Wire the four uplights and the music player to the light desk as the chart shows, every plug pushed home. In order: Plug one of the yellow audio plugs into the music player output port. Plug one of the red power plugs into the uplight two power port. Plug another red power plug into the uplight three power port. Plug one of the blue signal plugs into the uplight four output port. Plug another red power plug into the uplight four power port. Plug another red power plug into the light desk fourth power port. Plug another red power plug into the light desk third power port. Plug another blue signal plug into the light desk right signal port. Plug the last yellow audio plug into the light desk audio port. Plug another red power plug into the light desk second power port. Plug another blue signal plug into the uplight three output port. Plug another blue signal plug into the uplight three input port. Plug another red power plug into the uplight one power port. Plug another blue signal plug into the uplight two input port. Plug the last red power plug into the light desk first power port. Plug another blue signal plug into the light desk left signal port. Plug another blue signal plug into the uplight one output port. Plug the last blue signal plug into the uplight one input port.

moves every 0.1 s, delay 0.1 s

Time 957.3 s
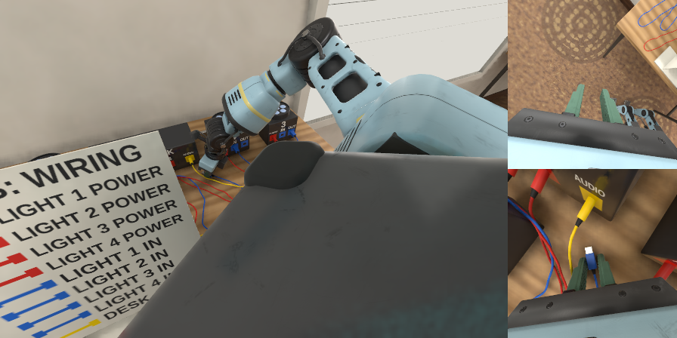C548 R460643370467594510531500595014e536539362 L385565137471594518554500584030e470523093 E442548

hold
hold
hold
R503488500500501500500
R509476501500503500500
R523470504500508500500
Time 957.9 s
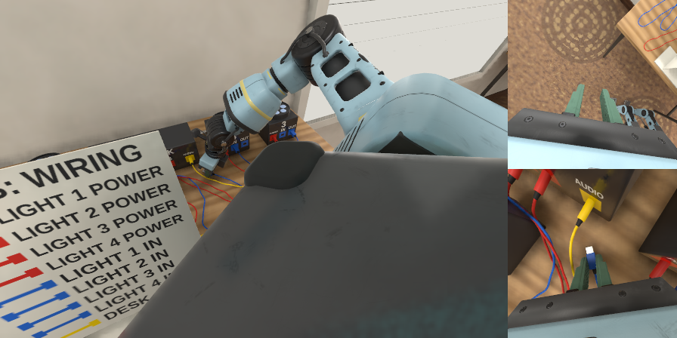C548 R462638370467594511533500594014e540537362 L385565137471594518554500584030e470523093 E442548

R538472507500514500500
R546475511500517500500
R549480515500517500500
R550486519500516499500
R550490522500516499500
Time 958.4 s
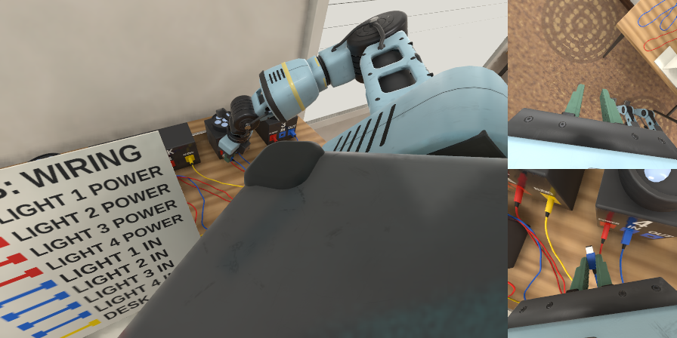C548 R485626377472594520558500581014e570538359 L385565137471594518554500584030e470523093 E442548

R550493525500515499500
R551495526500515499500
R551496526500514499500e542544472
R551495526500514500500
R549494527500513499500
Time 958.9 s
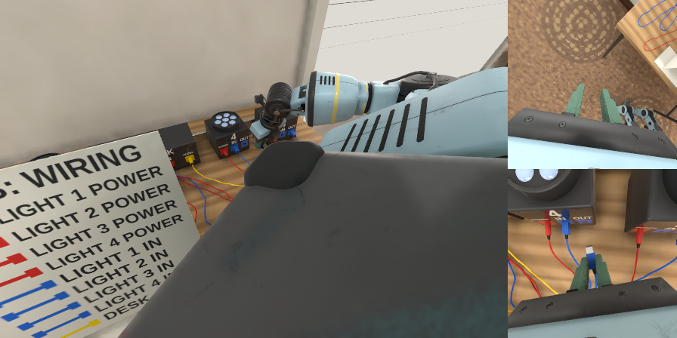C548 R511622391478594527577500563014e594561345 L385565137471594518554500584030e470523093 E442548

R546493529500512499500
R543493530500511499500
R539493529500510499500
R531493525500508499500
R524493521500505500500
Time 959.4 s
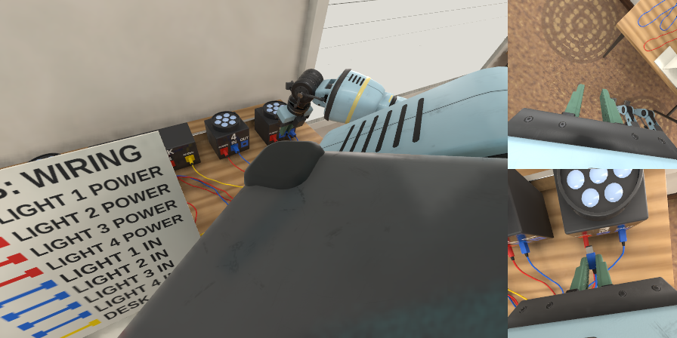C548 R532618406484594530588500548014e600568338 L385565137471594518554500584030e470523093 E442548

R513496512500503500500
R504499504
hold
hold
hold
R500510500
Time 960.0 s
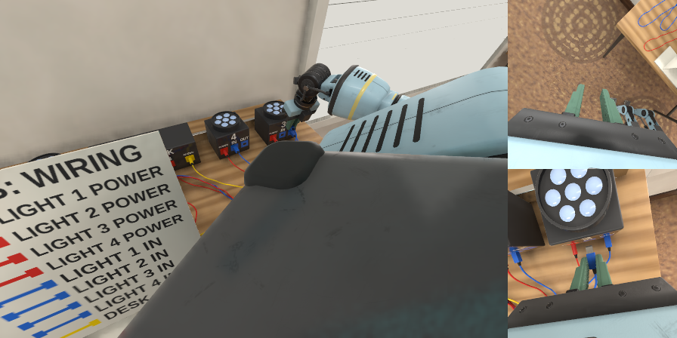C548 R535617409485594531589500545014e600568338 L385565137471594518554500584030e470523093 E442548

R499521500
R498530502
R497532503
R497528505501499499500
R496520506
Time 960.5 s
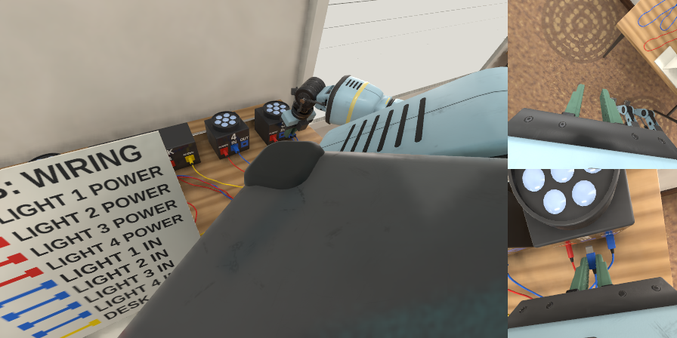C548 R535630410485594531589500545014e598567340 L385565137471594518554500584030e470523093 E442548

R496511506500500500500
R497504505
R497500505
R497499505
R498500504
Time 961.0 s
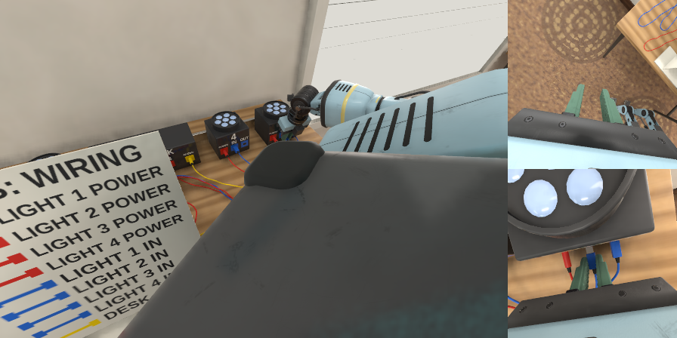C548 R533634413485594531589499546014e595565344 L385565137471594518554500584030e470523093 E442548

hold
hold
hold
R498500504
R496500507
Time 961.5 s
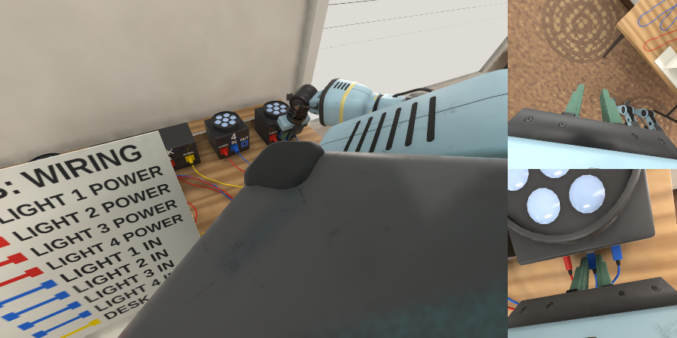C548 R532634414486594531589499545014e594564344 L385565137471594518554500584030e470523093 E442548

R495501509
R494501510
R496501508
hold
R496501507
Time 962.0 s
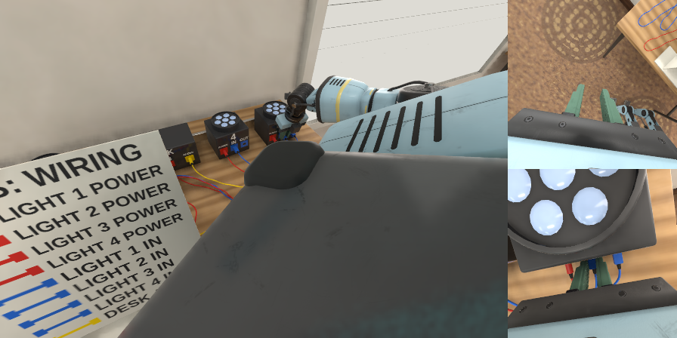C548 R532634416486595530589499545014e592562347 L385565137471594518554500584030e469523094 E442548

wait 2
R499501502
R501500499
R502500498
R501500498
hold
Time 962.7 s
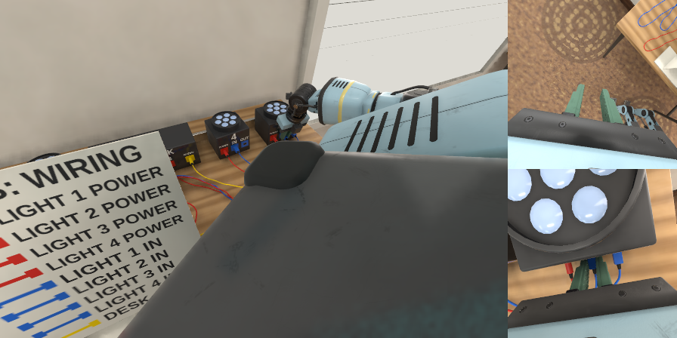C548 R532634415485594531589499545014e594564344 L385565137471594518554500584030e470523093 E442548

hold
R500500499500500500515
R500500500500500500512
hold
R500498500
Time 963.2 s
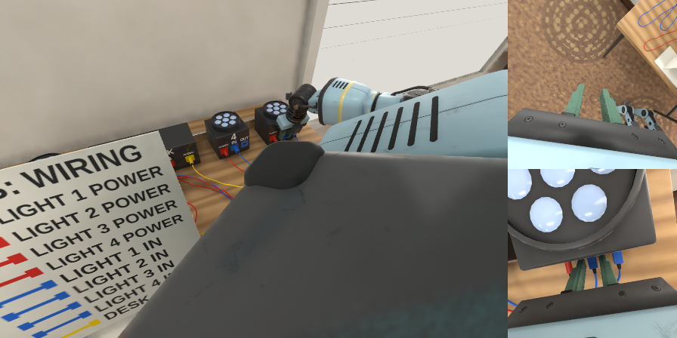C548 R532634415485594531589499546026e594563345 L385565137471594518554500584030e470523093 E442548

R501489497
R503477492500500500504
R503467485500499500500
R502462479500498500500
R500460475499497500500
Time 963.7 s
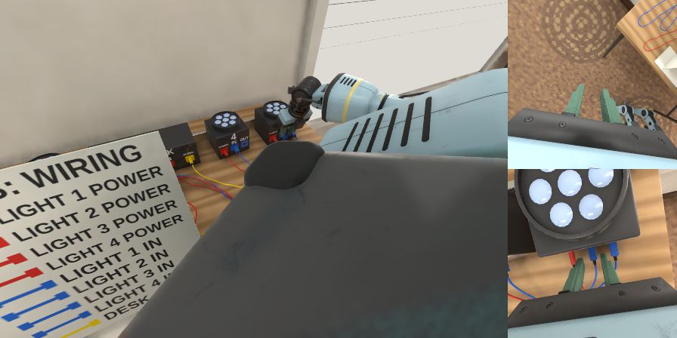C548 R533625412485594531589499546030e598566341 L385565137471594518554500584030e470523093 E442548

R500459473499497500500
R499459473499497500500
R499461473499497500500
R499468478499497500500
R500477484
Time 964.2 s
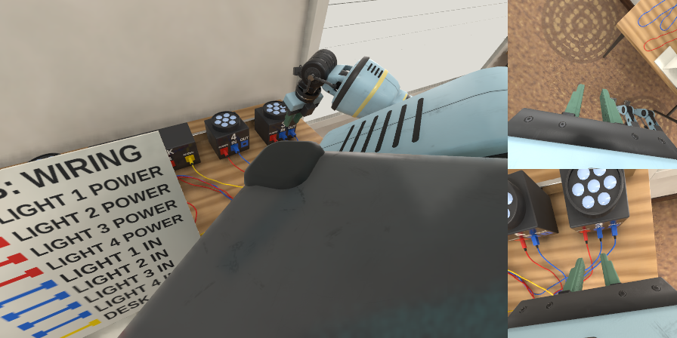C548 R532601396482594530586500551030e603570335 L385565137471594518554500584030e470523093 E442548

R499488492
hold
R499500500
hold
E501500
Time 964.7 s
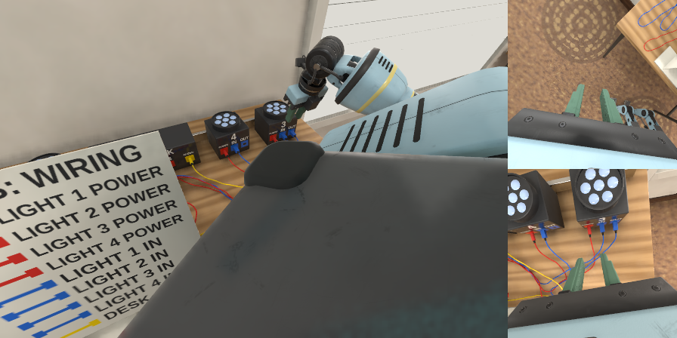C548 R532597393482594529585500552030e603570335 L385565137471594518554500584030e470523093 E442548

E512499
E533498
E560496
E590493
E616491
E639490
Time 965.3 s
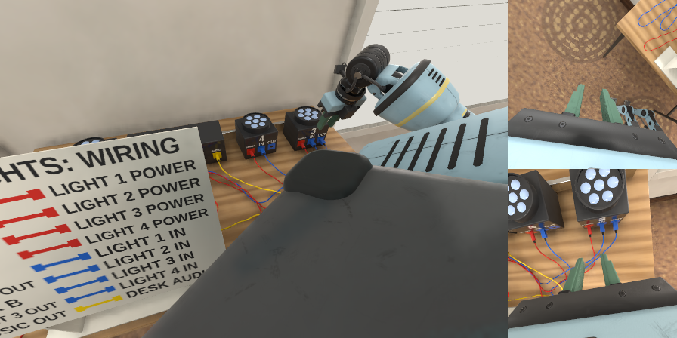C548 R565597383489594532594500533030e622570311 L368565164475594524570500571030e441523103 E454547

E656489
E667488
E670487
E667488
E658488
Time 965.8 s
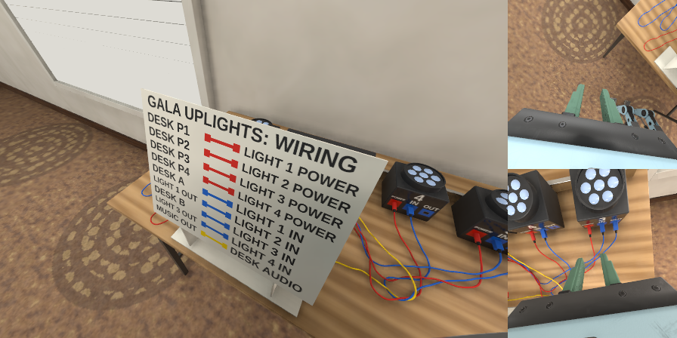C544 R661599273518594528584500445030e638571184 L367566297504594534599500488030e363524201 E507543

E644490
E623491
E597493
E567495
E538497
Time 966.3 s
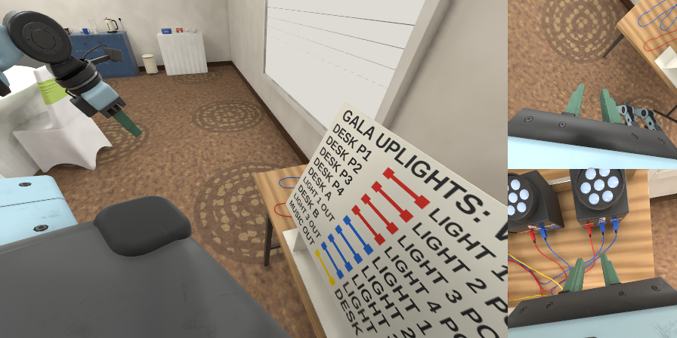C541 R651599161532594510529500404030e576572107 L441567368525594523568500427030e377525298 E547540

hold
hold
hold
hold
hold
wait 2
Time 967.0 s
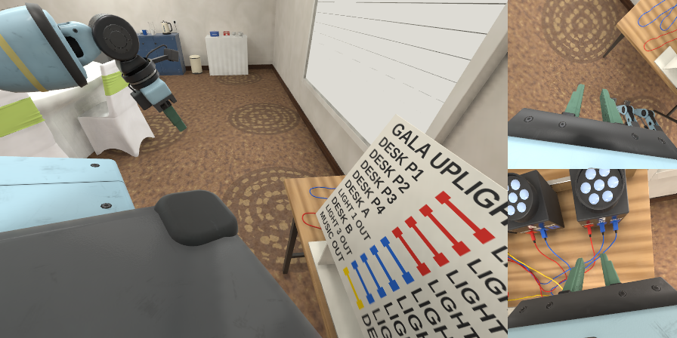C540 R644600147533594507520500402030e565572101 L454567373527594521561500421030e383525309 E552540

B500502497
B500504494
B500507490
B500510486
B500513481
B501515478
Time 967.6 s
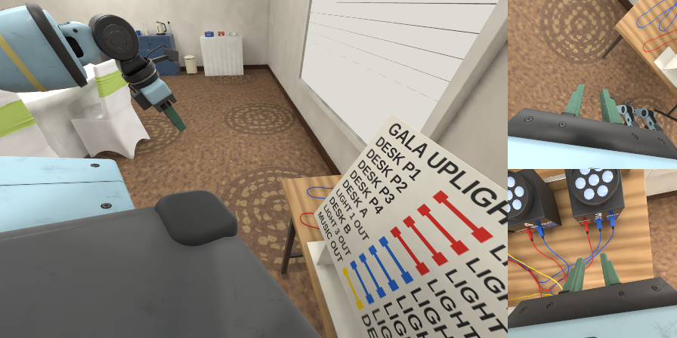C540 R644600147533594507520500402030e563572101 L454567373527594521561500421030e383525310 E552540

B501517474
B501520471
B500522467
B501524464
B501526461
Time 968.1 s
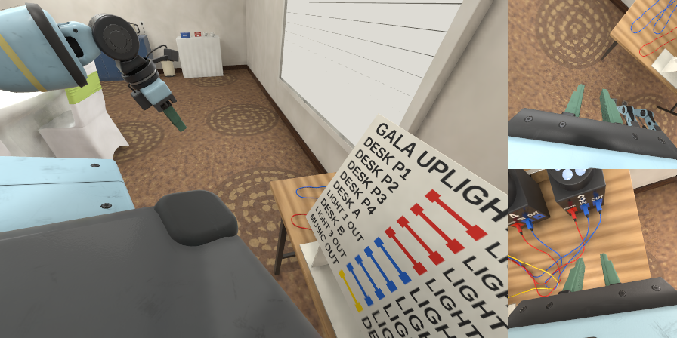C540 R644600147533594507520500402030e565572101 L454567373527594521561500421030e383525309 E552540

R500500500 B501529458
B501531455
B502532453
B502534450
B502535448
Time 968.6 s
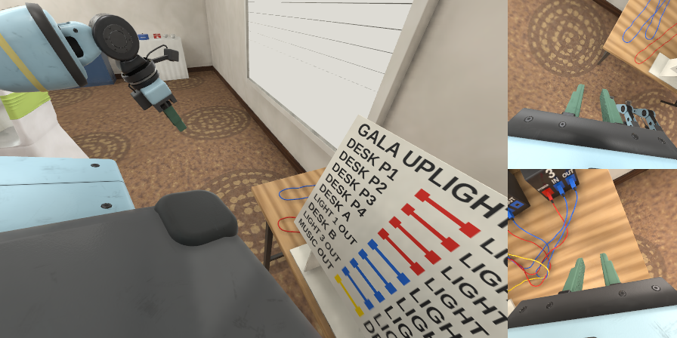C540 R644599147533594507520500402030e565572101 L454567373527594521561500421030e384525309 E552540

B502536446
B502537444
B502539442
B502540441
B502540442
